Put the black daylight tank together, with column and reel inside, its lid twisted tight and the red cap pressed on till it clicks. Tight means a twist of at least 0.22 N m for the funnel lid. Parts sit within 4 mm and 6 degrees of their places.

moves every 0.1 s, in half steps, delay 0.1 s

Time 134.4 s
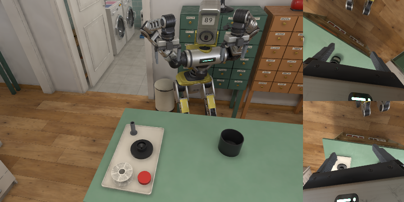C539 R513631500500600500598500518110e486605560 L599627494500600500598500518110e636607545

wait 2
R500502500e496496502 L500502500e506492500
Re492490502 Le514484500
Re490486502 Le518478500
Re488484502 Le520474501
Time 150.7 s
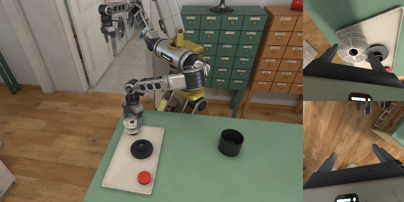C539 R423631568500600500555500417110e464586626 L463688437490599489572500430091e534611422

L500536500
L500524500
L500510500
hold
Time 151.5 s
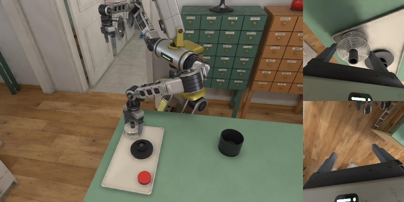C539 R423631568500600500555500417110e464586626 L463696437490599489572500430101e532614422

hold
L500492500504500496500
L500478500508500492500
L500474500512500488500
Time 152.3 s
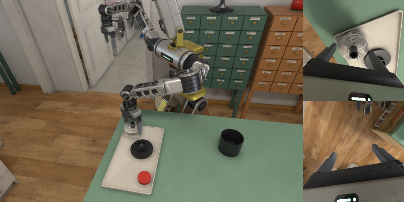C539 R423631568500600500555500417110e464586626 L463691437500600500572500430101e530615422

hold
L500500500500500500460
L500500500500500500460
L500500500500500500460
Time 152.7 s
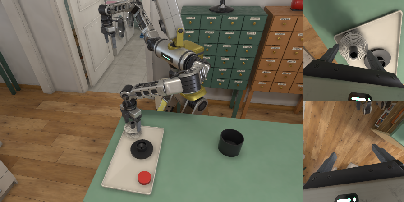C539 R423631568500600500555500417110e464586626 L463691437500600500572500430071e530615422

L500500500500500500460
L500500500500500500466
hold
hold
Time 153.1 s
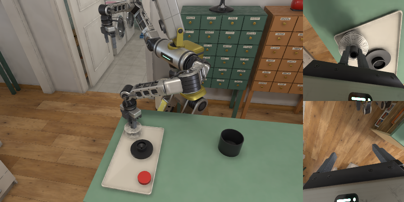C539 R423631568500600500555500417110e464586626 L463691437500600500572500430023e530615422

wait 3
L506482498
L516464494
L548458487e554478489
L583464478e586482482
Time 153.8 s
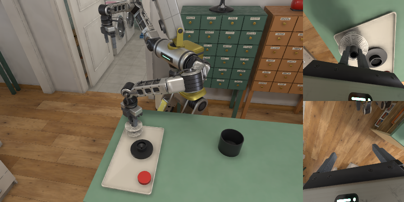C539 R423631568500600500555500417110e464586626 L465686436500600500572500430023e533614422

L601466473500502500500
L609468471
L609470471e620534487
L611470471
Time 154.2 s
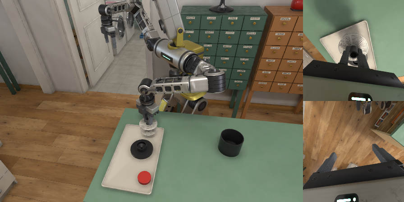C539 R423631568500600500555500417110e464586626 L487679430499600500571501430023e555613418

L611470469
L609468469
L609470469
L611472471500502498500
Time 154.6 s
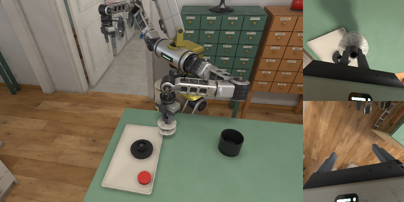C539 R423631568500600500555500417110e464586626 L511672424499600500571501430023e580624419

L613476471
L609482471
L587490476
L563496482e537528529
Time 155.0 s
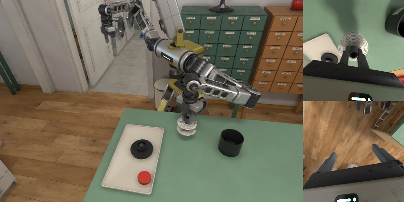C539 R423631568500600500555500417110e464586626 L534668418499600500570501429023e598641427

L550498485e537502529
L550498487e533496529
L558496484e541498537
L583498476e555496555
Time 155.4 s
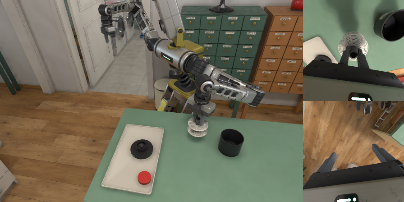C539 R423631568500600500555500417110e464586626 L545667415500600500570500429023e606644433

L603500473500502500500e564492572
L609500471e558484574
L597498475e546476565
L571498482e531470549
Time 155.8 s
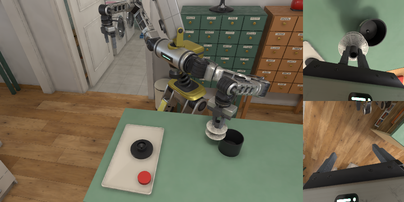C539 R423631568500600500555500417110e464586626 L567667409499600500570501428023e618642447

L544500489e517476528
L520500493
L504500498
L498498500498500500500
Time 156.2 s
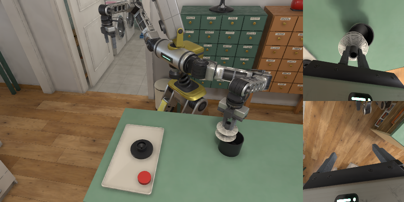C539 R423631568500600500555500417110e464587626 L575667407499600500570501428023e623638455

hold
hold
L516502500e508490514
L532504499e511480526
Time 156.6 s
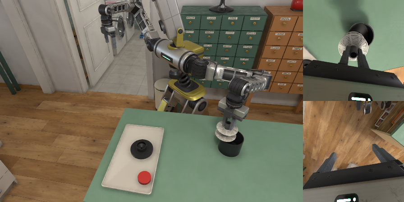C539 R423631568500600500555500417110e464586626 L575667407499600499570500428023e623638455

L540506501e515472536
L538508501e511472532
L522512501500500498500e507478522
L506522500e504484512
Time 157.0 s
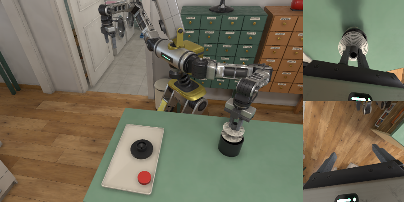C539 R423631568500600500555500417110e464586626 L583669407500600499570500428023e626633462

L500534500e502480510
L500542500
L502548500
L500552500
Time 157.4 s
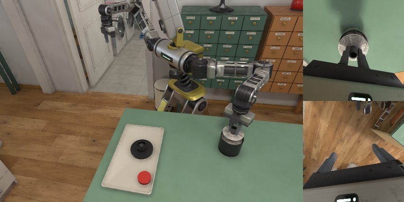C539 R423631568500600500555500417110e464586626 L583677407500600500570500428023e627629464

L500550500
L500546500
L500534500
L500524500
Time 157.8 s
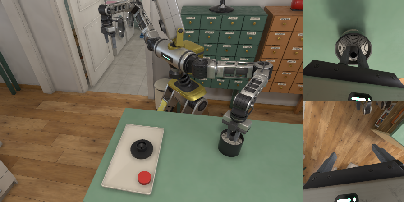C539 R423631568500600500555500417110e464586626 L583687407500600500570500428023e627630464

L500518500
L500516500
L500510500
hold
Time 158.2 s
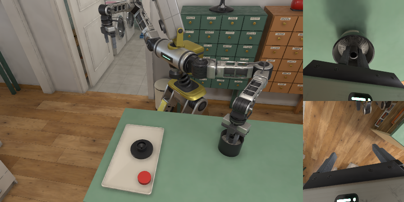C539 R423631568500600500555500417110e464586626 L583691407500600500570500428023e627630464

hold
L500500500500500500521
hold
hold
hold
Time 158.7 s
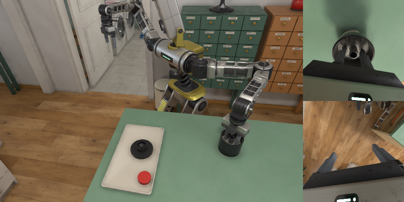C539 R423631568500600500555500417110e464586626 L583691407500600500570500428044e627630464

L500490500e500504500
L500472500500498500500e500504500
L492448500500492500500e498496496
L480428499500486500500e494494486
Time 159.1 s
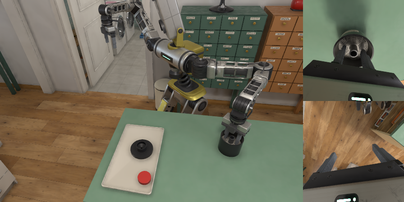C539 R423631568500600500555500417110e464586626 L583689407500600500570500429044e627631464

L452440501502480500504
L416476500500470500500
L390506501500464500503
L382514501500462500500
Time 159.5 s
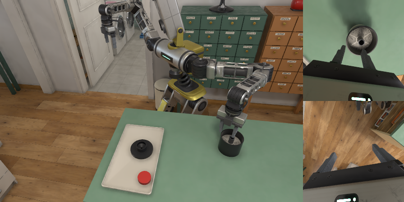C539 R423631568500600500555500417110e464586626 L573678407500600500580500441048e624629457

L384514501500462502503
L384514501500462502500
L384514501500462500503
L382514499500462500500
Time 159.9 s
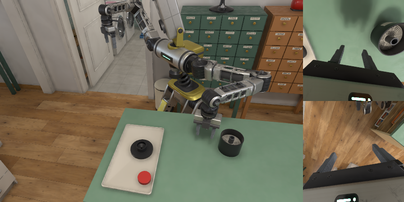C539 R423631568500600500555500417110e464586626 L548681407500600500594500465054e612630439

L384514501500462502503
L384514501500462502500
L384514501500462502503
L384514501500462500500e395526455
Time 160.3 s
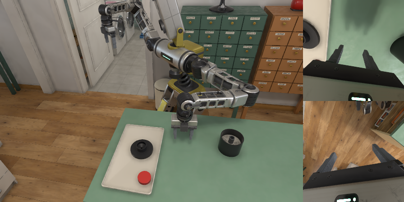C539 R423631568500600500555500417110e464586626 L522684407500600500600500493060e592637423

L384514501500462500503e389518465
L384512499498462502500
L386514499498462502500
L390514499500464502500
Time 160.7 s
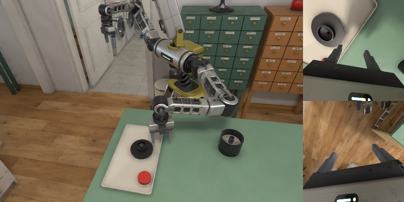C539 R423631568500600500555500417110e464586626 L497687407500600500598499521066e568642415

L408510500500470500504
L434506500498478500500
L462504499498488502500
hold
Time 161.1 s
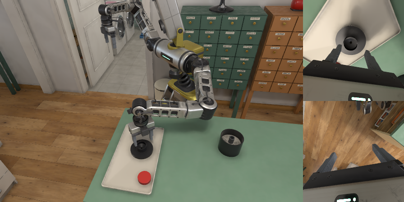C539 R423631568500600500555500417110e464586626 L477689407501600500590499543070e548644415

hold
hold
L500500500500500500500
L500502500
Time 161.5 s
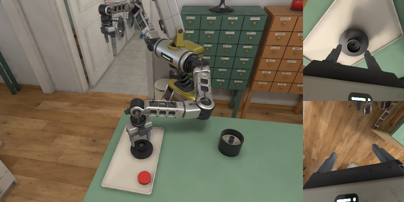C539 R423631568500600500555500417110e464586626 L475689407500600500590500544070e546644415

L500512500
L500524500
L502534500
L500538498
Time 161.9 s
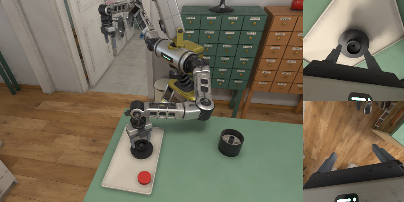C539 R423631568500600500555500417110e464586626 L475693407500600500590500544070e546645415

L500536500
L500528500
L502516500
hold
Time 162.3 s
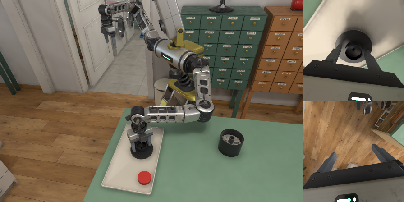C539 R423631568500600500555500417110e464586626 L475700407500600500590500544070e547648415

hold
L498500500500500500470
hold
hold
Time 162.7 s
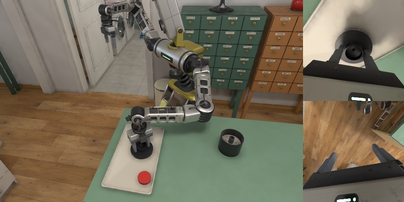C539 R423631568500600500555500417110e464586626 L475700407500600500590500544051e547649415

hold
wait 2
L506482500
L516464500500498500500
L548456497
